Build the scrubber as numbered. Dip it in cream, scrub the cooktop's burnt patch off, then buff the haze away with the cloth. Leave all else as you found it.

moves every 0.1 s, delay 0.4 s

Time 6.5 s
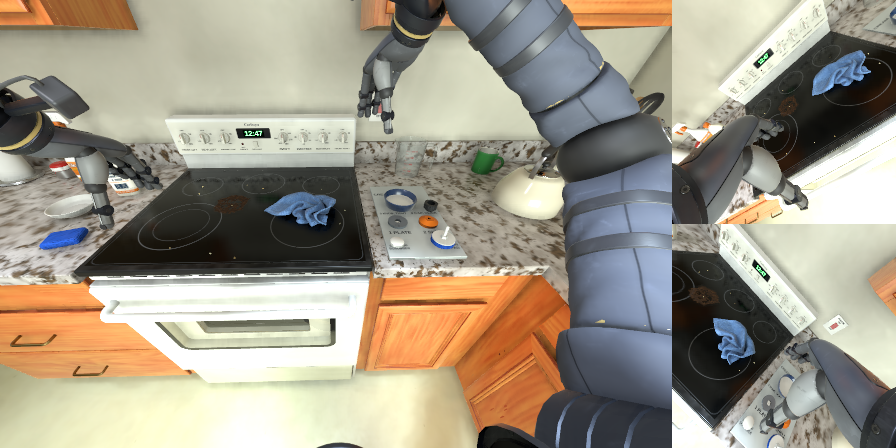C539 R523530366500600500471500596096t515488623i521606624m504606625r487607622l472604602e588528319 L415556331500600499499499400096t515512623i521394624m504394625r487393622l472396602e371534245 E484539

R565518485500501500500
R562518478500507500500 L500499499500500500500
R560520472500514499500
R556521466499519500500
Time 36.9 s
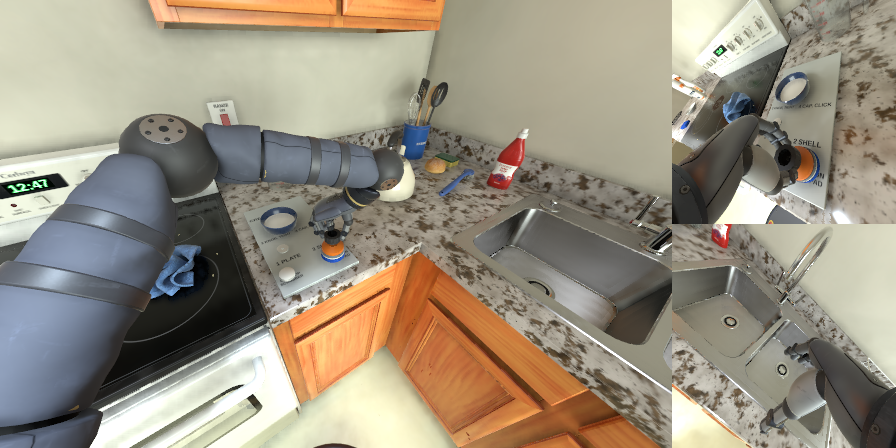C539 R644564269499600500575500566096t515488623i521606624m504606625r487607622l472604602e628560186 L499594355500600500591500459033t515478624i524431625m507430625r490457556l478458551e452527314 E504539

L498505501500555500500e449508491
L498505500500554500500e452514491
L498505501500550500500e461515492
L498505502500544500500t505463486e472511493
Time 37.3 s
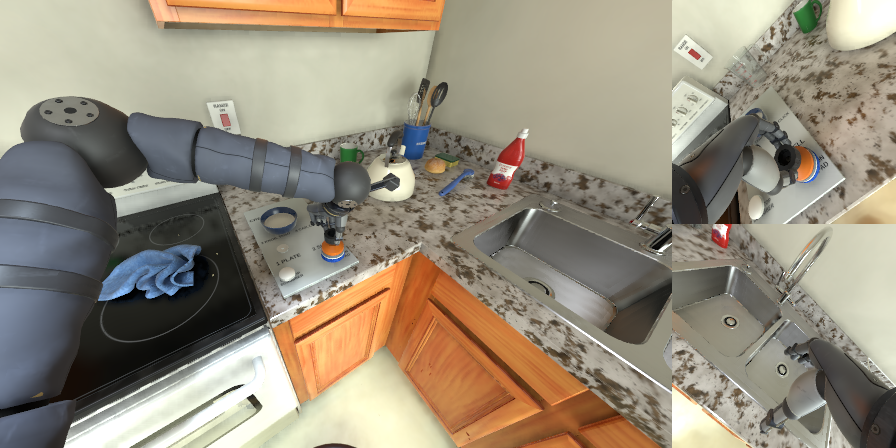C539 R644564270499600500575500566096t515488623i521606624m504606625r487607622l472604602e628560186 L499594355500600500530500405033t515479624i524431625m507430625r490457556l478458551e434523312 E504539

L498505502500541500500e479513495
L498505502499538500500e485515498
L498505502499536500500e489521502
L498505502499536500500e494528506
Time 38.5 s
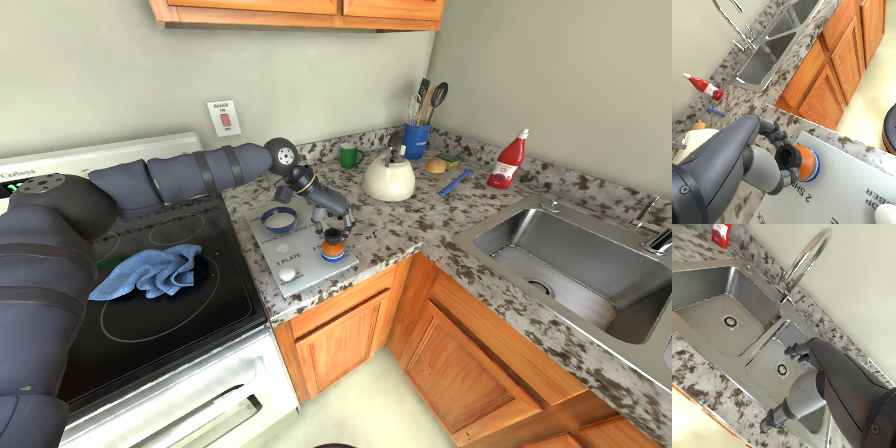C539 R644564270500600500575500566096t515488623i521606624m504606625r487607622l472604602e628560186 L499594355499600501400499507033t517478624i524430625m507430625r490457556l478458551e411544311 E504539

L501503501499545501500t501463486e556499504
L501501501499524501500
L500500501t500479495i499511498m499510497
L499500501500499500500t501498500i500501500m500501500
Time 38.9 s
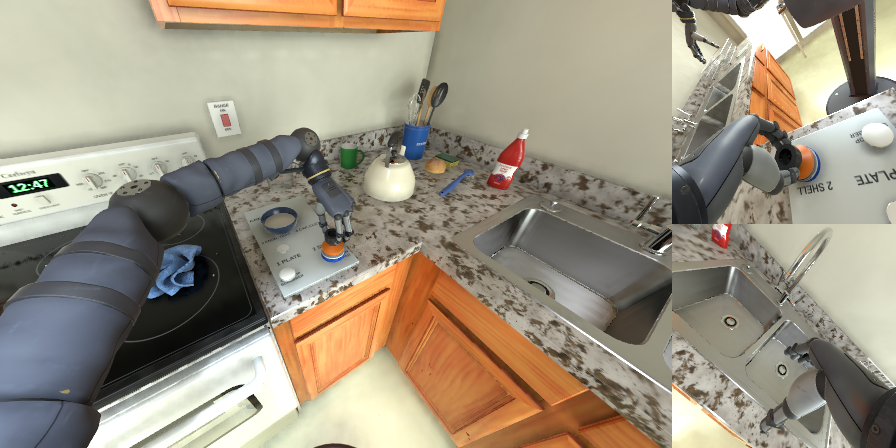C539 R644564270500600500575500566096t515488623i521606624m504606625r487607622l472604602e628560186 L499594355501600501438500578033t517478624i524430625m507430625r490457556l478458551e432550318 E504539

L500499500500496500500t501501500i500499500m500499500
L501499500500496500500t501502500i500497500m500498500
L501500500500487500500t501502500i500496500m500497500
L500500500500467500500t500506500i500493500m500493500r500501502l500501501
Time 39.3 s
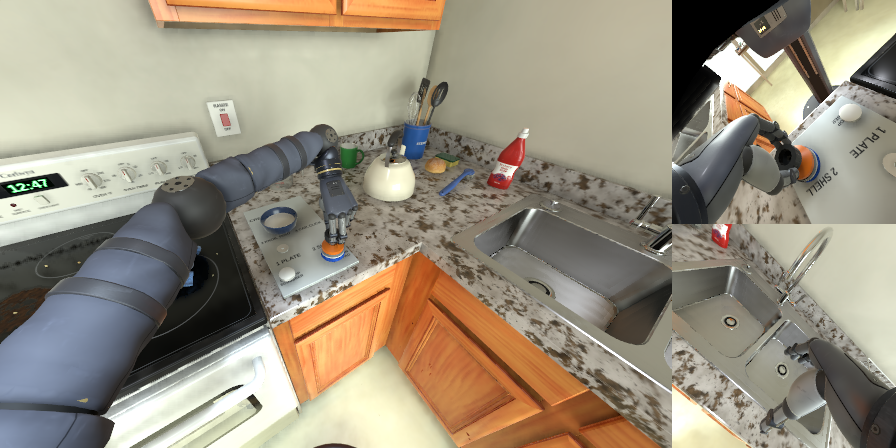C539 R644564269500600500575500566096t515488623i521606624m504606625r487607622l472604602e628560186 L499594355500600500465500594034t516479624i524430625m506429625r490457556l478458551e446549319 E504539

L498500500500452500500t499508500i500493500m500492500l500501503e443500493
L498500499500447500500t498506500r500502506l501502506
L499499499500446499500t498502500r500501504
L501499499500445499500t499499500l500500502e450485481
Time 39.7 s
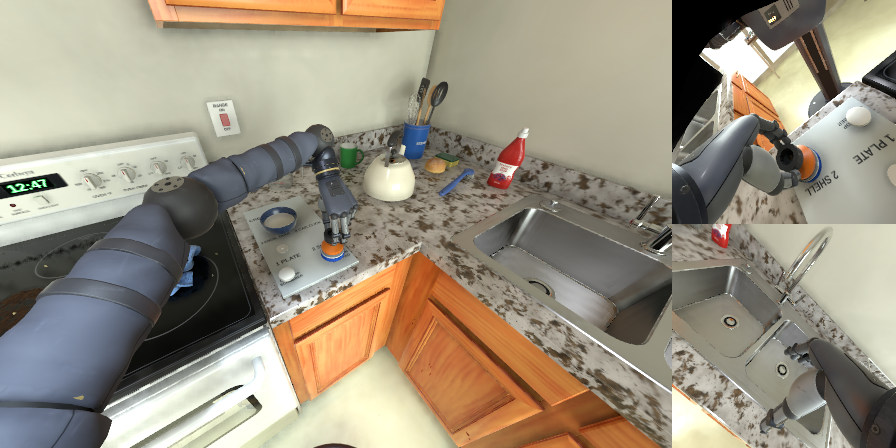C539 R644564269499600500575501566096t515488623i521606624m504606625r487607622l472604602e627560186 L499594355500600500449500586042t517483624i524426625m506426625r490457556l478458551e442549319 E504539

L501499499500448499500r500500502l500500502
L501499499500454499500e477469484
L500500500501458499500r500500502
L500500500500461500500r500500502l500500502e497461487
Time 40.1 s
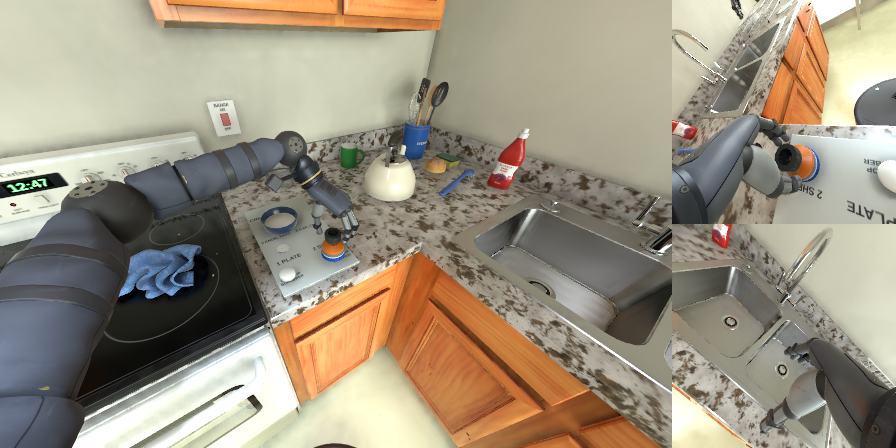C539 R645564269500600500575500566096t515488623i521606624m504606625r487607622l472604602e628560186 L499594355499600500403499525054t515489624i524420625m506419625r490459562l479461556e420549315 E504539

L500500500500463499500
L500499500500463500500r500500502l501500501
L500500500500462500500r500501501e516477497
L500500501500461500500e513497505
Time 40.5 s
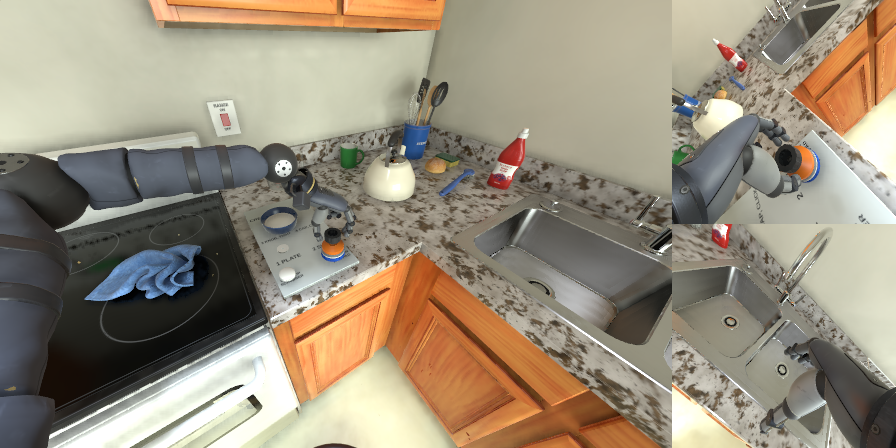C539 R645564269500600500575500566096t515488623i521606624m504606625r487607622l472604602e628560186 L499594355500600500409500458053t515488624i524420625m506419625r490459564l478461558e409536308 E504539

L500500501500459500500e516506510
L500500501500454500500
L500500501500448500500
L501499500500446500500e549489508
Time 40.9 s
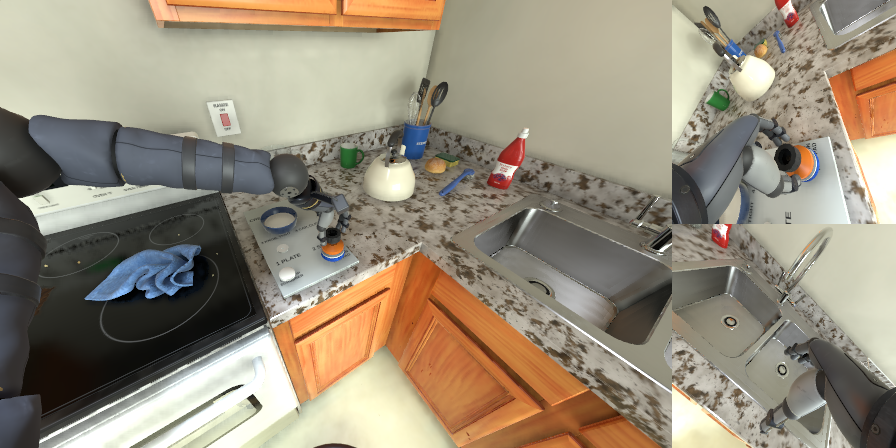C539 R644564269500600500575500566096t515488623i521606624m504606625r487607622l472604602e628560186 L499594355499600500445500417053t515488624i524420625m506419625r490460566l479461559e413522305 E504539

L501500499500445500500
L500500500500445501500
L499501500499446501500e548506506
L499501499499446500500
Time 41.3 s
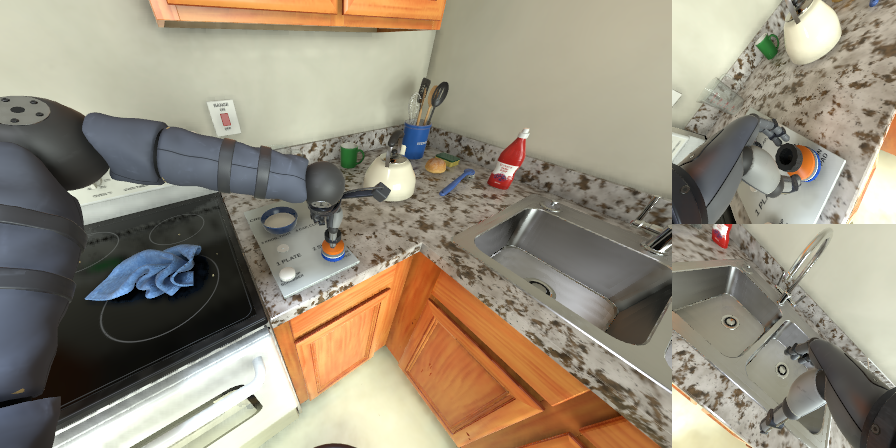C539 R645564269500600500575500566096t515488623i521606624m504606625r487607622l472604602e628560186 L499594355500600500513500401053t515488624i524420625m506419625r490460566l479461559e424522309 E504539

L500500499500445500500
L501500499500446500500
L501500499500450500500t500496500i499504500m500504500e525530507
L500501499500466500500t500495500i499505500m500505500
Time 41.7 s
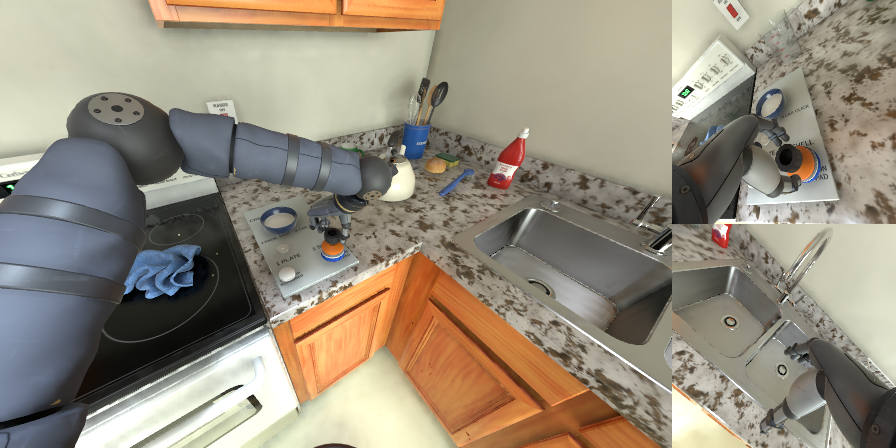C539 R644564269500600500575500566096t515488623i521606624m504606625r487607622l472604602e628560186 L498594355500600500581500441053t515488624i524420625m506419625r490460566l479461559e445522312 E504539

L498501500499484500500t500495500i500505500m500505500
L498499500500495500500t500496500i500505500m500505500
Lt500496500i500505500m500505500
Lt500496500i500505500m500505500
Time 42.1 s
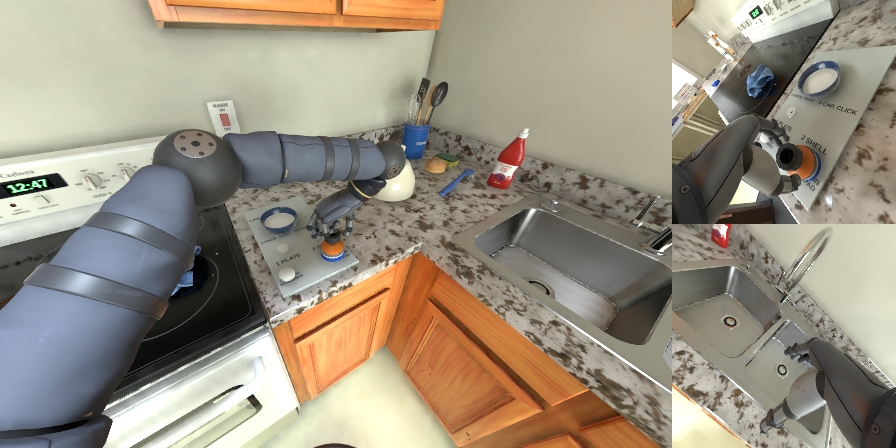C539 R644564269500600500575500566096t515488623i521606624m504606625r487607622l472604602e628560186 L499593355500600500599500513049t515486625i524422625m506421625r490460566l479461559e458531315 E504539

Lt499500500i500505500m500505500
L500500501i500501500m500505500
Lt500493499i500504499m500503499
Lt502476495i499510498m500508497r500499498l500500498
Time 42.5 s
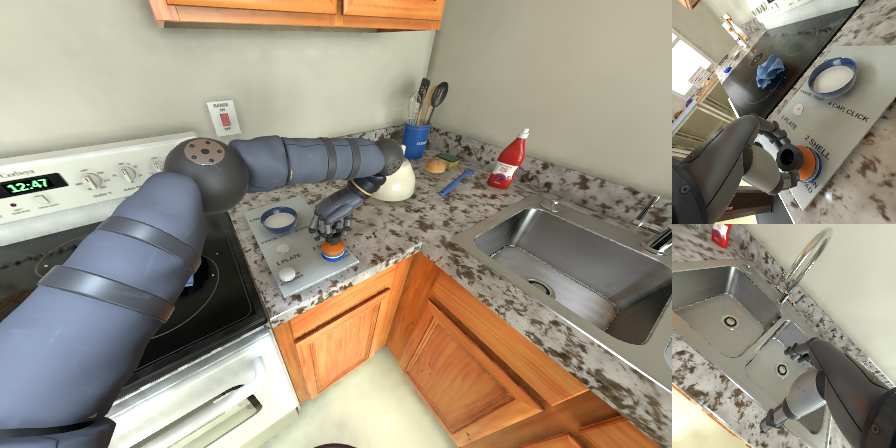C539 R644564269500600500575500566096t515488623i521606624m504606625r487607622l472604602e628560186 L498593355500600500598500521039t516481625i524428626m506428625r490460566l479461559e460534315 E504539

Lt503469491i498514496m499511495r500500497
Lt503472492l500500497
L500500500500504500500t503472492i498516496m500513495r500500497
L499501500500523500500r500500497l501499498
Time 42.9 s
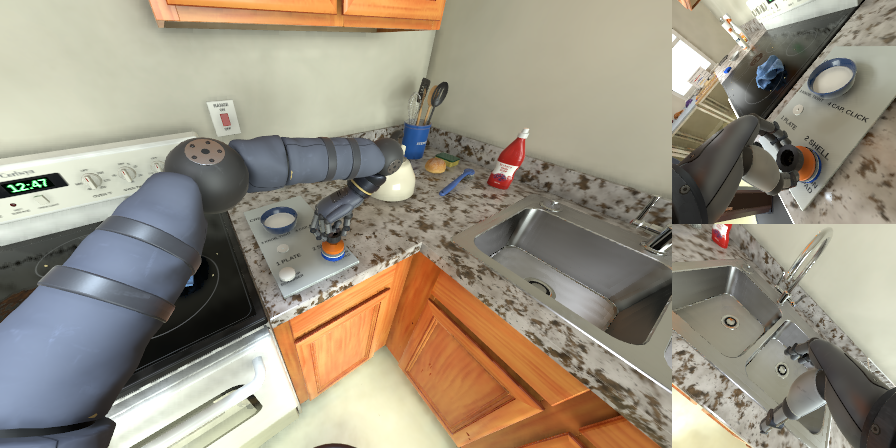C539 R644564269500600500575500566096t515488623i521606624m504606625r487607622l472604602e628560186 L499593355500600500598500521036t515481625i524430626m506431625r490460566l479461559e460534315 E504539

L498501501500543500500t502471491i498517495m500513495r500500497l501499498e478479497
L498502501500553500500t503469490i498518495m499514495r500500497l500499498
L498502502500555500500t503465488i497519494m499516494l500500498e464480495
L499503502499555500500t504462486i497521494m500518493r499499497l500500498
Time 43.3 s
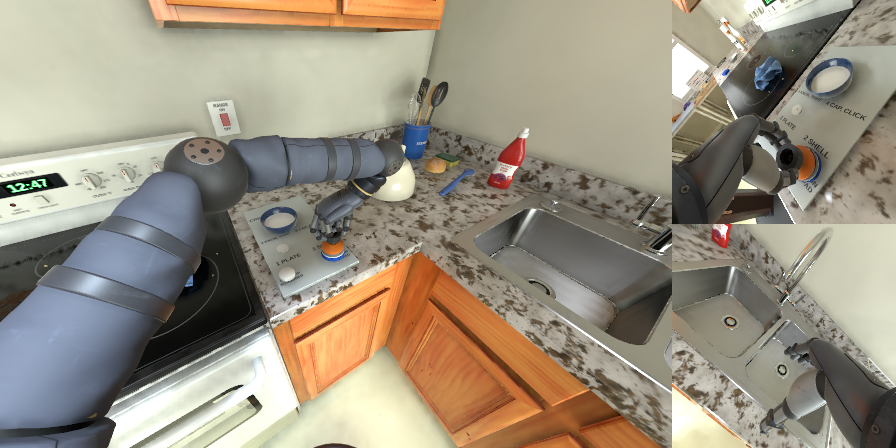C539 R644564269500600500575500566096t515488623i521606624m504606625r487607622l472604602e628560186 L499594355500600500599500514033t515479624i524429626m506431625r491460562l479461556e460534315 E504539

L499503502499555500500l500499498e456491495
L500504502500555500500
L500504502500555499500r500499499l500499499e451503493
L501505502499555499500e451508491
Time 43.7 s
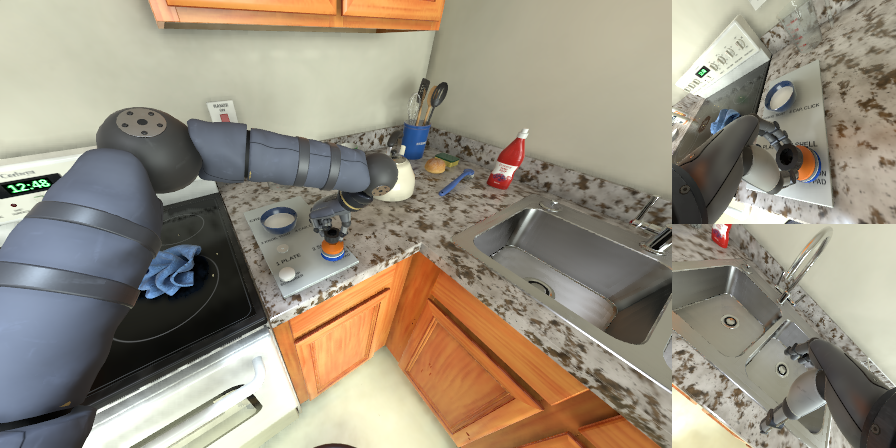C539 R644564269499600500575500566096t515488623i521606624m504606625r487607622l472604602e628560186 L498594356500600500580500440033t515479624i524430625m506432625r491460559l479460553e448525314 E504539

L501506502500554500500e455515492
L501506502500549500500r500498499e464515493
L501506502499544499500e474512494
L501506502499541499500e481515497
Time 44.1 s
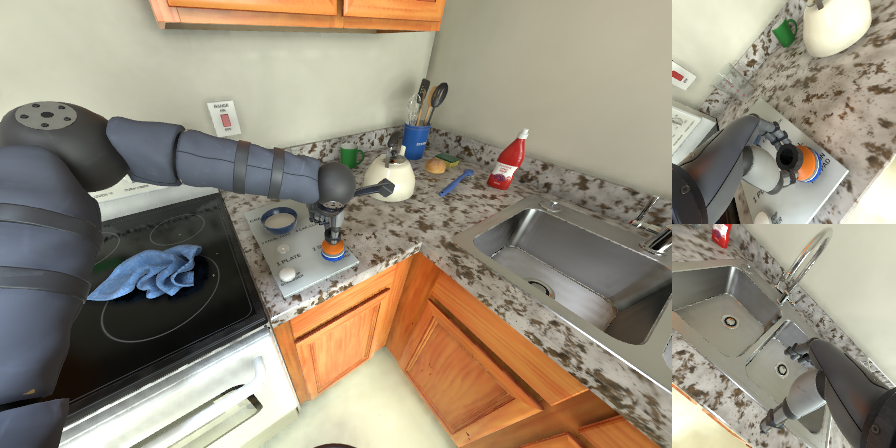C539 R645564270500600500575500566096t515488623i521606624m504606625r487607622l472604602e628560186 L498594356500600500510500401033t515479624i524430625m507432625r490459557l478458552e428524311 E504539

L501506502500538500500e486520500
L501506502499536500500e492521503
L502506501499536500500e498526507
L502506501499538500500t506461485e502530509
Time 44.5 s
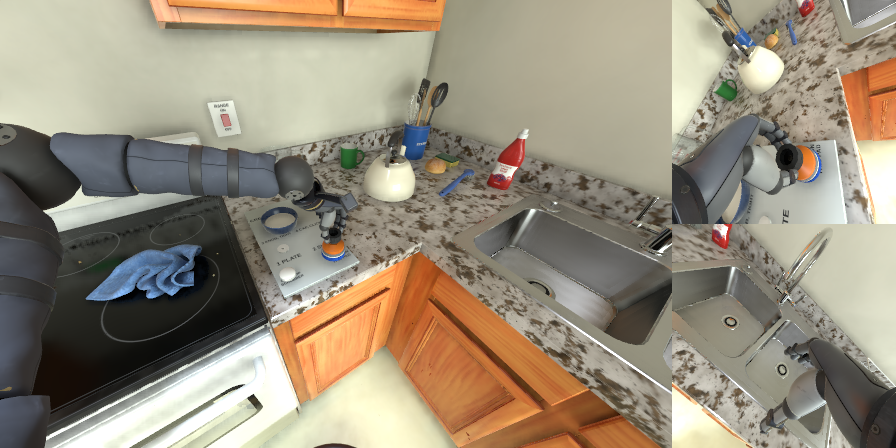C539 R645564270500600500575500566096t515488623i521606624m504606625r487607622l472604602e628560186 L499594357500600500442500419033t514479624i524430625m507432625r490457556l478458551e413528307 E504539

L501506501498539499500
L502506501498544500500
L502506500499550500500
L502506499499554500500e543519517
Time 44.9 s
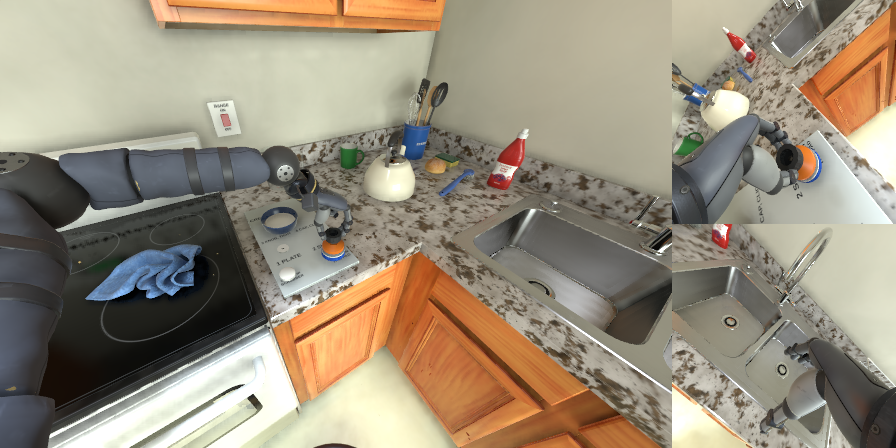C539 R645564270500600500575500566096t515488623i521606624m504606625r487607622l472604602e628560186 L499594357499600501408500462033t515479624i524431625m507432625r490457556l478458551e409536308 E504539

L502506499498556500500e554511515
L502506498498556501500e563507513
L501506498499556501500e566502508
L501505498499543501500
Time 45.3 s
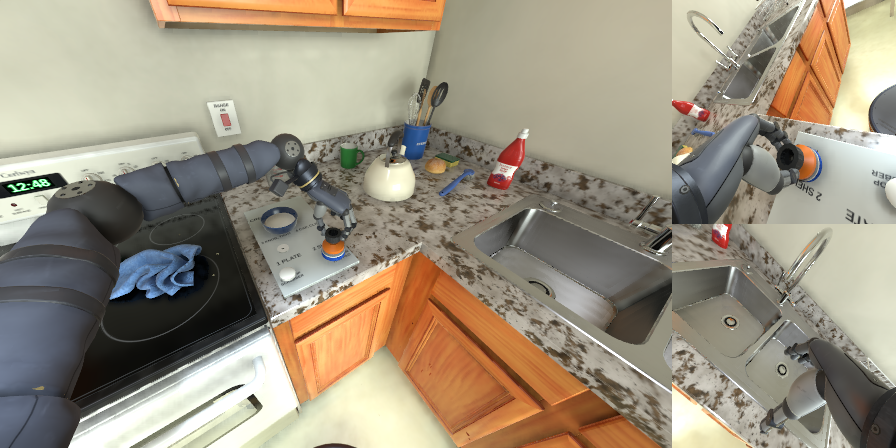C539 R645564270500600500575500566096t515488623i521606624m504606625r487607622l472604602e628560186 L500594357500600502404499529033t516479624i524430626m507432625r490457556l478458551e417548314 E504539

L501502499498521501500
L500501499t501479495i499511497m499508497
L499501499499498500500t499500500i500501500m500500501
L500500499499496500500t500501500i500499500m500498500
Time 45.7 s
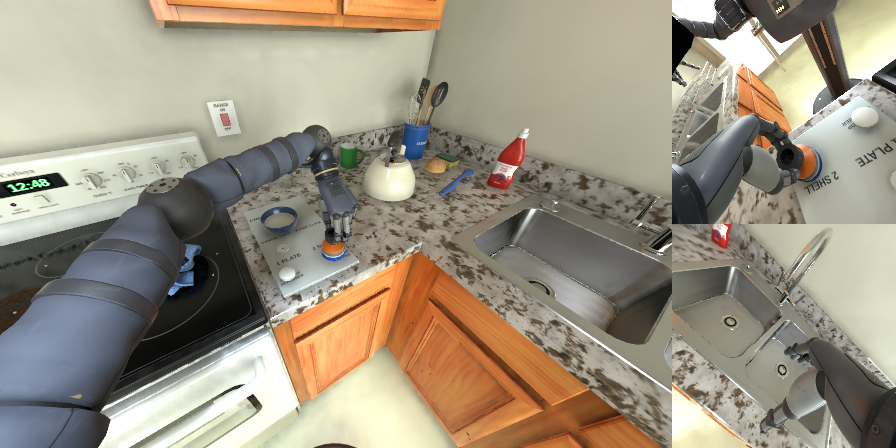C539 R644564269500600500575500566096t515488623i521606624m504606625r487607622l472604602e628560186 L500594356501600501456499590033t517479624i524430626m507432625r490457556l478458551e441550319 E504539

L501500500499496500500t500502500i499497500m500497500
L500501501500485500500t500502500i500496500m500496500
L499501501500464500500t500505500i500493500m500492500r500501502l500501501
L497500501499450500500t499507500i500492500m500490500r500503503l500500503e442499494
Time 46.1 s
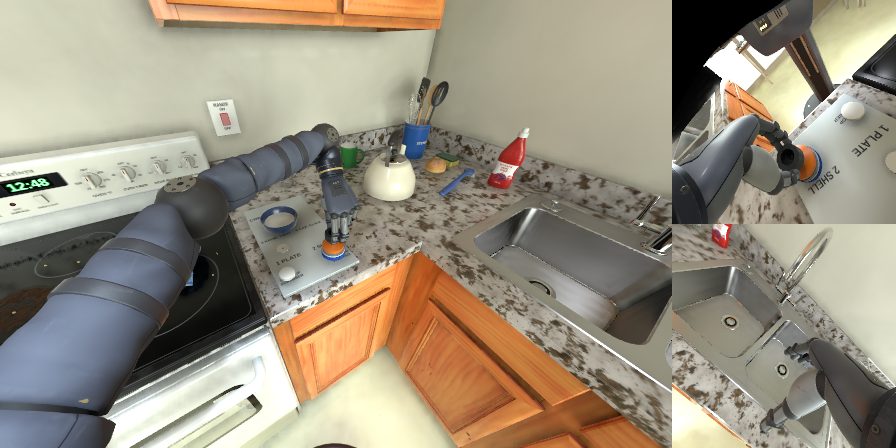C539 R645564269500600500575500566096t515488623i521606624m504606625r487607622l472604602e628560186 L500593356500600501463500593036t516481625i525430626m507431626r490457556l478458551e447549319 E504539

L497499501499446500500t499504500r500502506l500501504
L498499501500445500500r500501504e443491484
L500500500500445499500t499499500l501502504
L501499499500449499500r500500502e464477483
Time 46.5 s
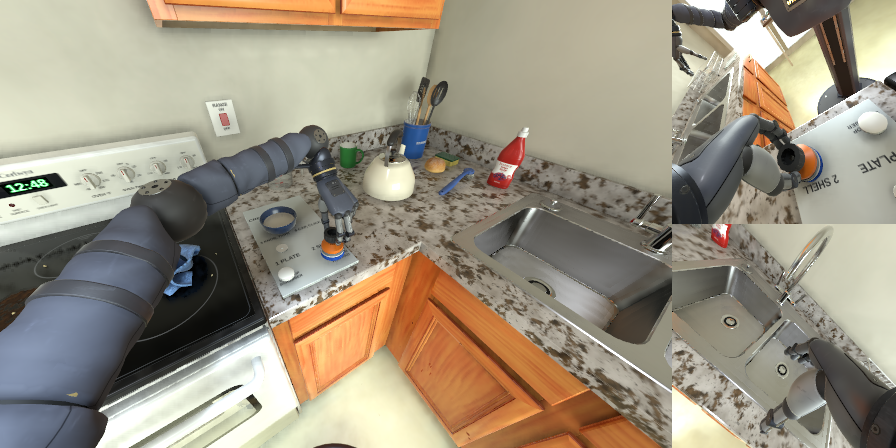C539 R644564269499600500575501566096t515488623i521606624m504606625r487607622l472604602e628560186 L500594356499600501433499574046t516485625i524423626m507425625r490458557l478459552e438550319 E504539

L500499500500454499500l501501503e477467484
L500499500501458499500r500500502l500500502
L500500500501461499500r500500502
L500500500500463499500r500500502l500500501e507462490
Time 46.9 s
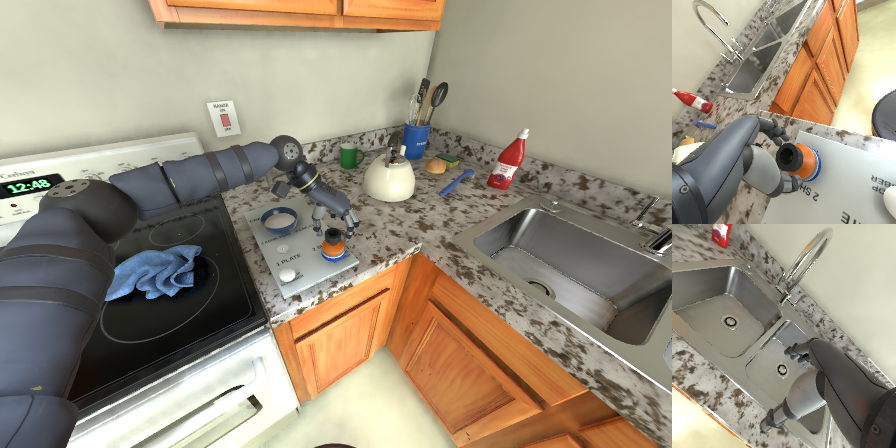C539 R644565269500600500575500566096t515488623i521606624m504606625r487607622l472604602e628560186 L499595356499600500400499503054t515488625i524419626m507419625r490460562l478460557e415547313 E504539

L500499500499464500500r500500502
L500500500499463500500e515480498
L500500500500460500500e512501506
L500500501501458500500e517506510
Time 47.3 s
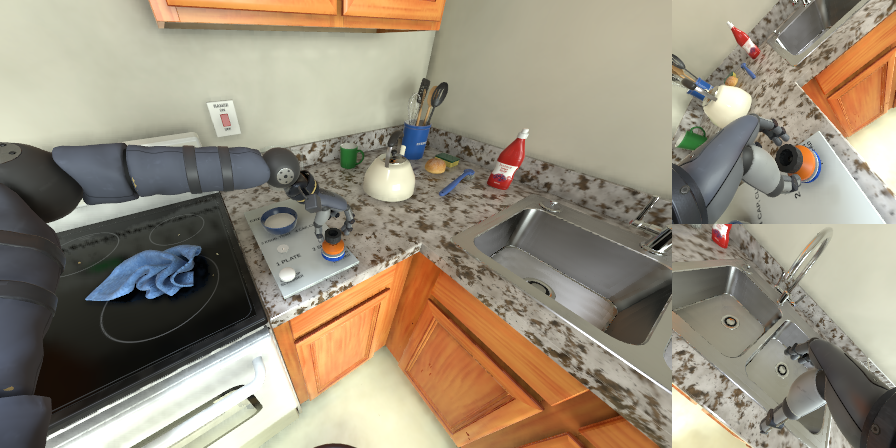C539 R644564269500600500575500566096t515488623i521606624m504606625r487607622l472604602e628560186 L499594356500600500417500445053t515488625i524419626m507419625r490460564l478461559e409533307 E504539

L500500502500453500500
L500500501500448500500
L501499500500446500500e549490508
L501499500500445501500
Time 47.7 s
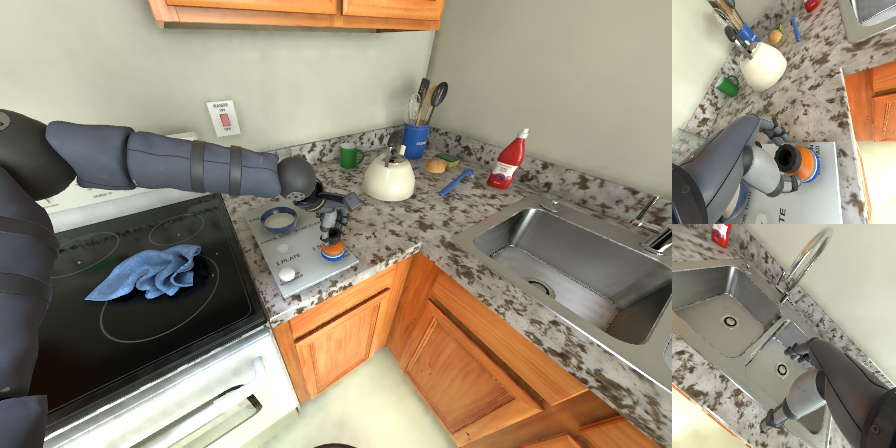C539 R644564269500600500575500566096t515488623i521606624m504606625r487607622l472604602e628560186 L499594356500600500460500409053t515488625i524419626m507419625r490460566l479461560e415524306 E504539

L500500500500445501500e551501506
L499501499499445500500
L499500499499446500500
L500500499499446500500e540516504
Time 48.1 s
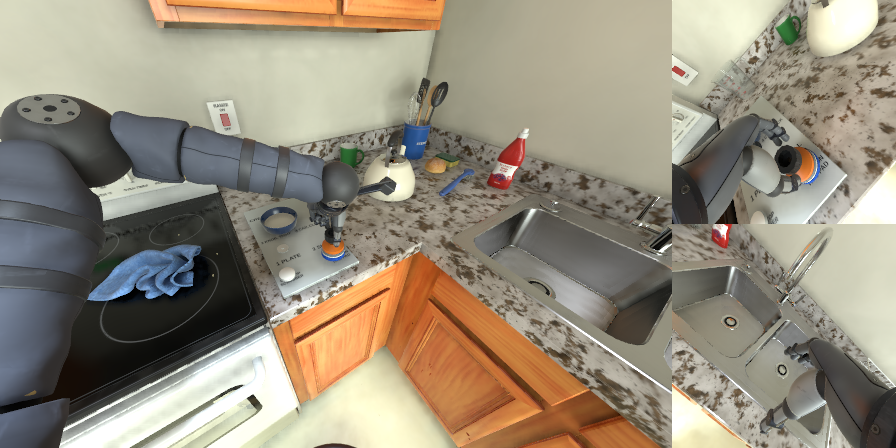C539 R644564269500600500575500566096t515488623i521606624m504606625r487607622l472604602e628560186 L499594357501600500534500406053t515488625i524419626m507419625r490460566l479461560e430522310 E504539

L501500499500446500500e533524505
L501500499500451500500t500495500i500505500m499505500
L499501499499468500500
L499501500500485500500i500505500m500505500
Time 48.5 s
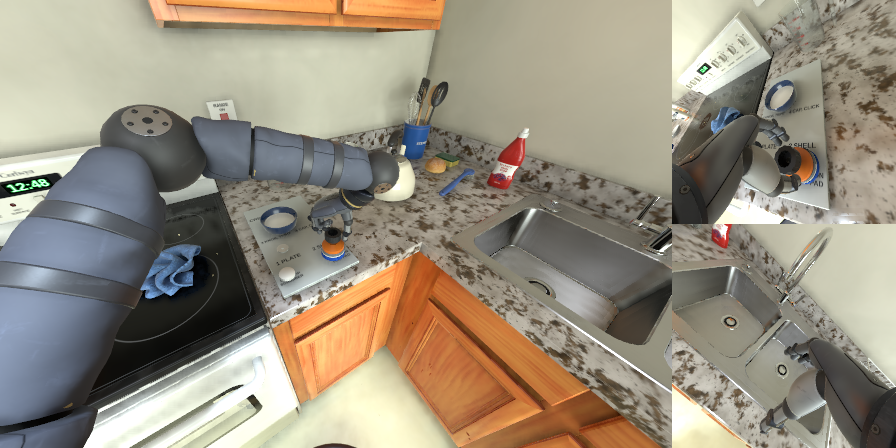C539 R644564269500600500575500566096t515488623i521606624m504606625r487607622l472604602e628560186 L499594357500600500592500460053t515488625i524419626m507419625r490460566l479461560e450525313 E504539

Lt500495500i500506500m500505500
L500500499500499500500i500506500m500505500
Lt500495500i500506500m500505500
Lt500495500i500506500m500501500
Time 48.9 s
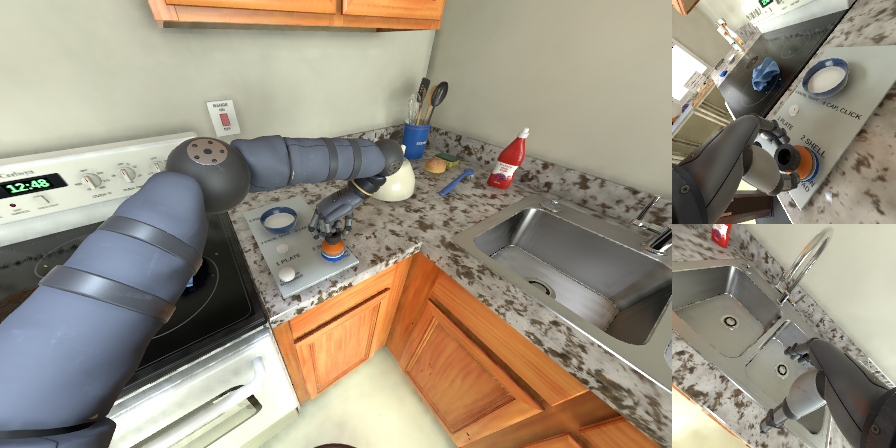C539 R644564269500600500575500566096t515488623i521606624m504606625r487607622l472604602e628560185 L499594356500600500598500519045t515484625i524423626m506423625r490460566l479461560e461534315 E504539

Lt500491498i499505499m500504499
Lt502477494i498511497m500511496r500500497l500500498
Lt503465487i497518494m499517493l501500497
Lt504463486i498519494m499518493r500500497
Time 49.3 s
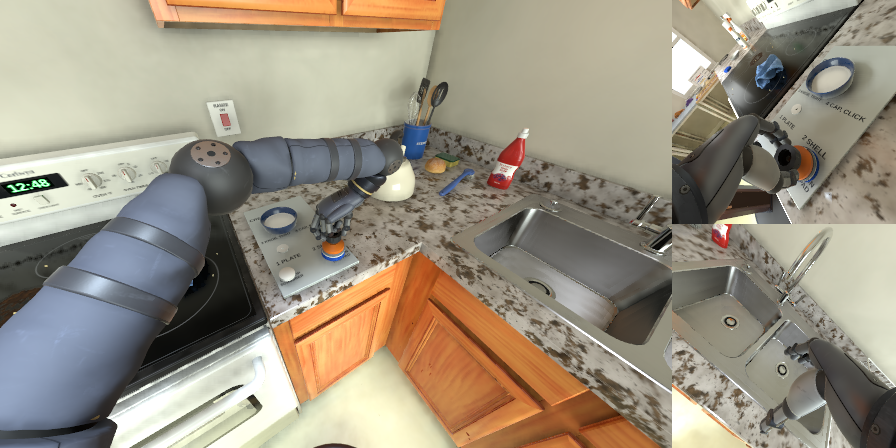C539 R644564269500600500575500566096t515488623i521606624m504606625r487607622l472604602e628560186 L499594356500600500598500522037t515480625i524429626m506428626r490460566l479461560e462535315 E504539

L500500500500506500500t504462486i498521494m499520493r500500497l501499497
L499500500500525500500t504463486i498521493
L499501500500545500500r500500497l500500498
L499501500500554500500t504462485r500500497l500500498
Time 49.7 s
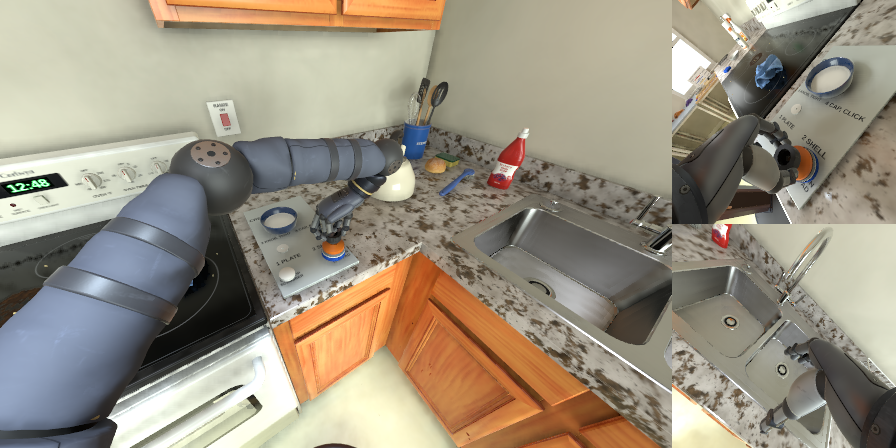C539 R644564269500600500575500566096t515488623i521606624m504606625r487607622l472604602e628560186 L499594356500600500598500521033t515477624i524431626m506429625r490460563l479461557e461535315 E504539

L499502500500555500500
L499503501500555500500t503462485r499499498l500499498
L499503501500555500500
L499504500500555500500
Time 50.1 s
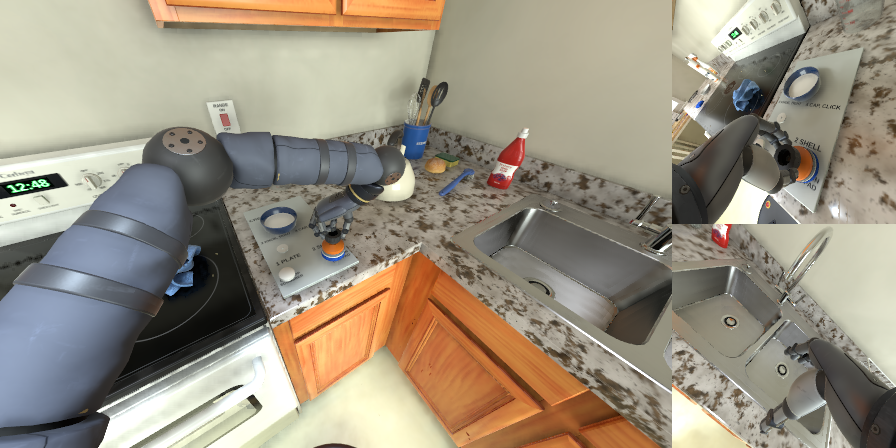C539 R644564269499600500575500566096t515488623i521606624m504606625r487607622l472604602e628560186 L499594356500600500597500475032t516478625i525432625m505429625r491460560l479460555e456531315 E504539

L499504501500555500500i496519494m500518493r500499498l500499498e450503492
L499504501499555500500e451507490
L498504501499553500500e454513490
L498504501500549500500r500498499e461516491
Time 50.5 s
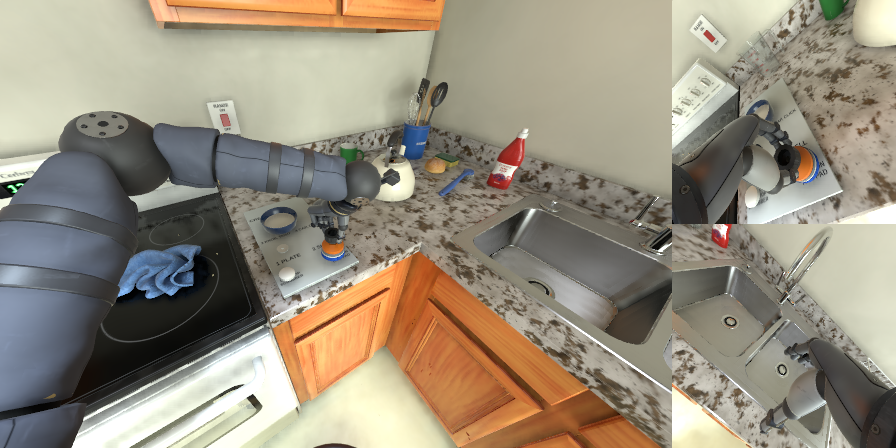C539 R644564270499600500575500566096t515488623i521606624m504606625r487607622l472604602e628560186 L499594357500600500547500412032t516478624i525432625m505430625r490459558l478459552e438527314 E504539

L498504502500545499500e471516493
L498504502499541499500
L498504502499538500500
L499504503499537500500
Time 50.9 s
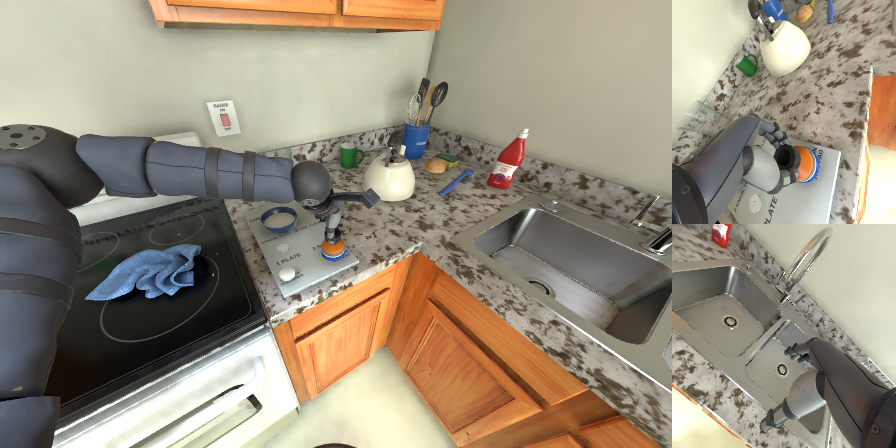C539 R644564270499600500575500566096t515488623i521606624m504606625r487607622l472604602e628560186 L499594356499600500469500405032t516478624i523431625m505430625r490458556l478458551e417529310 E504539

L499504503499537500500e499522505
L499504503499539500500e506524508
L499505502499541500500e512525510
L500504502499545500500e524523514
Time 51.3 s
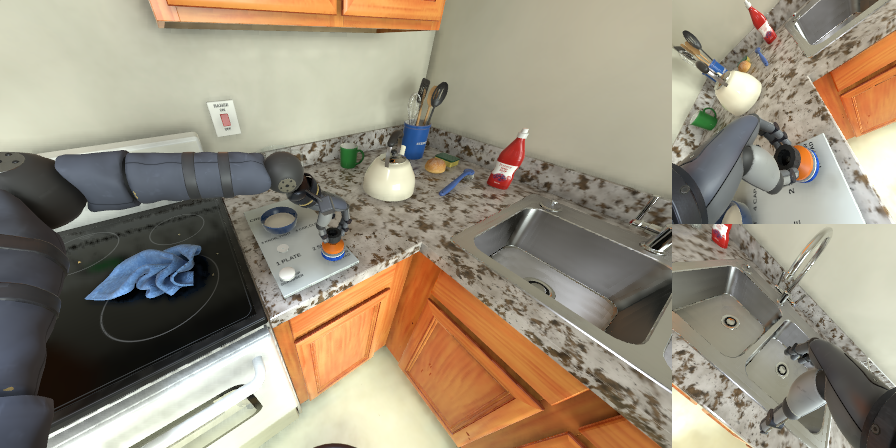C539 R644564270500600500575500566096t515488623i521606624m504606625r487607622l472604602e628560186 L499594356499600500420500441032t516478624i523431625m505430625r490457555l478458551e408536308 E504539

L500504502499551500500t501462485e538521518
L500504501498555500500e550516519
L501505501498556500500e558509516
L501504500498556501500e566503512
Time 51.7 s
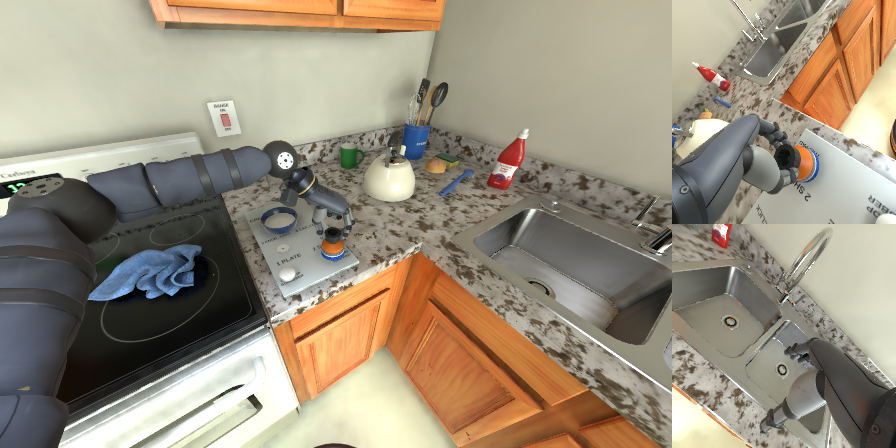C539 R644564270500600500575500566096t515488623i521606624m504606625r487607622l472604602e628560186 L499595356499600501400499496032t516478624i523431625m505430625r490457555l478458551e410546311 E504539

L501504500499554501500e566500506
L502502500499537501500
L502500500499515501500t501467489i499517495m500516494
L501500499499502501500t500486497i500507498m500507498
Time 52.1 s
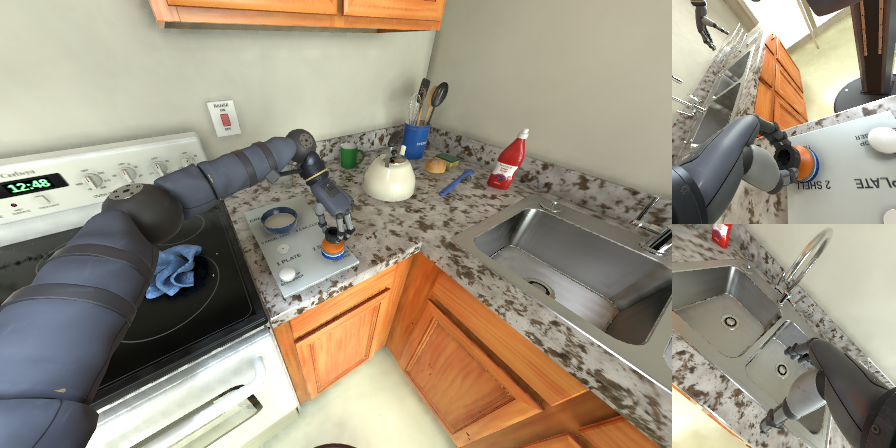C539 R645564270500600500575500566096t515488623i521606624m504606625r487607622l472604602e628560186 L499595357500600501429499570032t516478624i523431625m505430625r490457555l478458551e429551318 E504539

L500498499499497500500t501500500i500499500m500499500
L500498499499496500500t501501500i499498500m500498500
L500499499499495500500t501502500i499497500m500497500
L500500500500480500500t500503500i499496500m500497500
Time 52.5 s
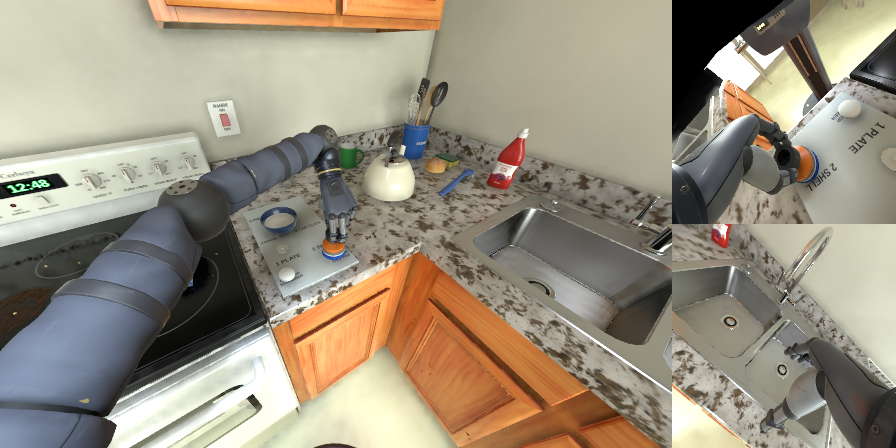C539 R644565269500600500575500566096t515488623i521606624m504606625r487607622l472604602e627560186 L499594357500600501465499594033t515478624i524431625m506429625r490457555l478458551e447551319 E504539

L499500501500460500500t500509500i500490500m500491500r500502504l500501503e450501496
L498500500500448500500t500507500m500493500r500501503
L499499500500445500500t500504500r500502506l501502506
L500499500500445499500m501499500l500501503e447493485
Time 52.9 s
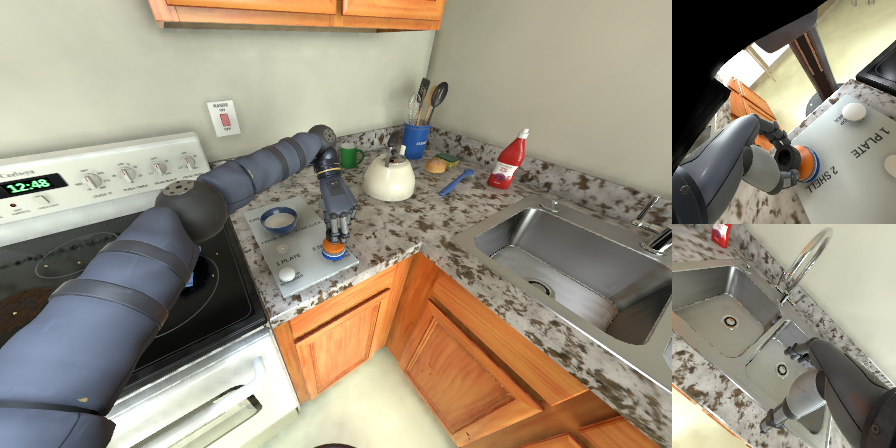C539 R644564269500600500575500566096t515488623i521606624m504606625r487607622l472604602e628560186 L499594356500600500457500590039t516481625i523428626m506426625r490457555l478458551e446551319 E504539

L501499500500446499500t500499500
L501499500500450499500r500500502l500500502e467473483
L501499500500456499500r500500502
L500500500501460499500r500500502e490466488
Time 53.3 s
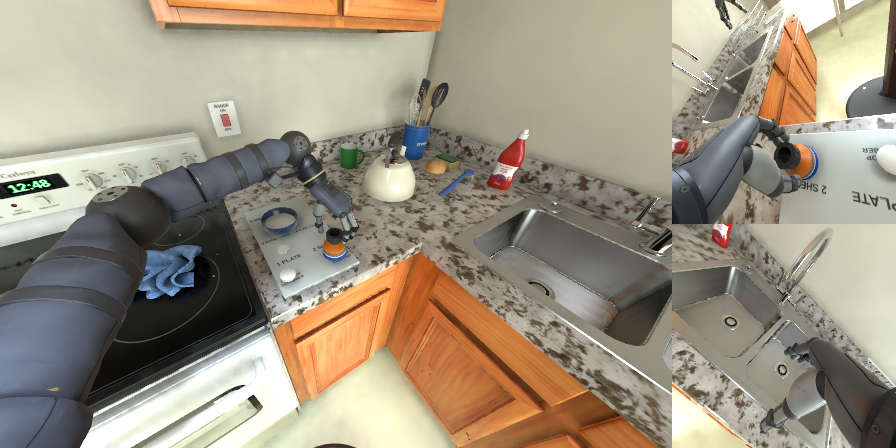C539 R645565269500600500575500566096t515488623i521606624m504606625r487607622l472604602e628560185 L499595357499600500407499536054t515488625i523419626m506419625r490459561l478460555e424552316 E504539

L500500500500462499500r500500502l501500502
L500499500500463499500r500500502
L500500500500463500500
L500500500500461500500e513489502
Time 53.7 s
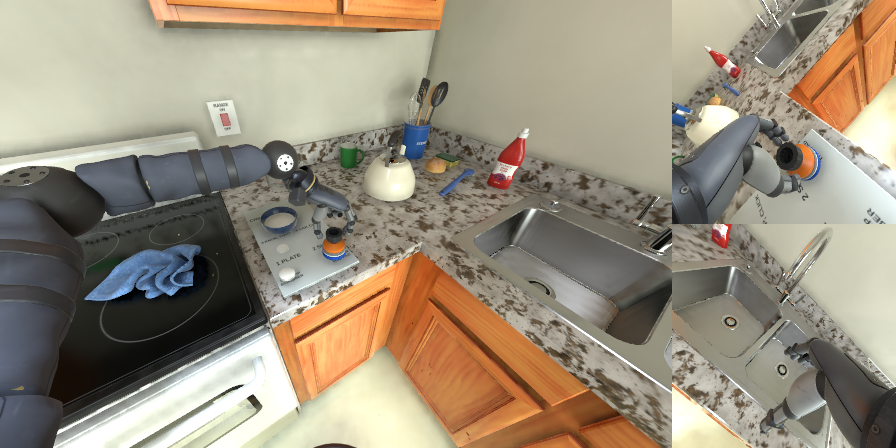C539 R645564269500600500575500566096t515488623i521606624m504606625r487607622l472604602e628560186 L499594357499600500406499466053t515487625i523419626m507419625r490459564l478460558e410541310 E504539

L500500500500459500500e514508509
L500500501500455500500
L500500502500450500500
L501499500500447500500
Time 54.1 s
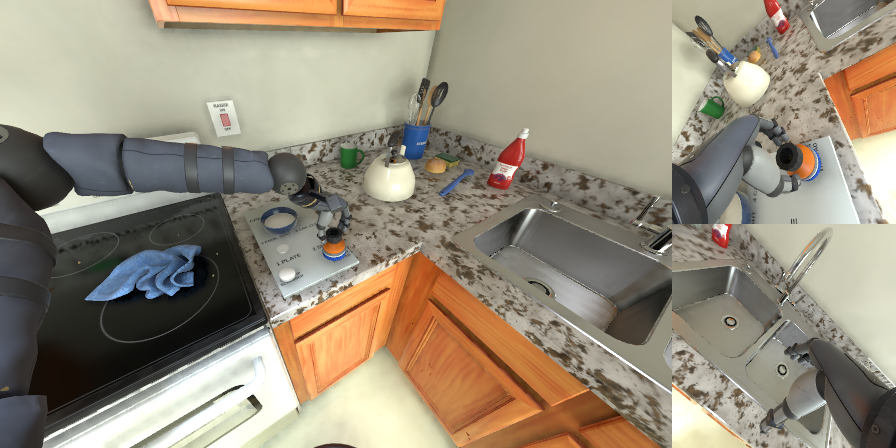C539 R644564269500600500575500566096t515488623i521606624m504606625r487607622l472604602e628560186 L499594357500600500438500422053t515487625i523419626m507419625r490459566l479461559e411528306 E504539

L501499499500445500500e550494510
L500500500500445501500
L499501500499445501500e551499505
L499501499499445500500e549502503
